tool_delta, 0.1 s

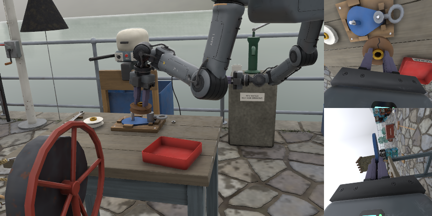R 302 401 1715, -96 0 29, 0 100 0, 8. L -106 363 1235, -12 99 7, 81 14 -57, 31. Base. Camera 507, -2 30 95, 100 6 0

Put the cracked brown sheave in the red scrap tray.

R500499500501500500492 L475547500499500492469 B500500500
